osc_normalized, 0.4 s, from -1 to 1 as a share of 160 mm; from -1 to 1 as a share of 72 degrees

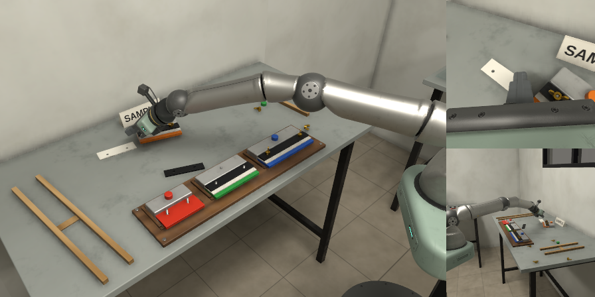R 939 -133 61, 79 -12 -60, -15 -99 0, 0. Camera 480 813 768, 13 -78 -61, -99 -17 0

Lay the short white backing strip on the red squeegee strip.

[-0.005, 0.005, -0.048, 0.000, 0.000, 0.000, 1.00]
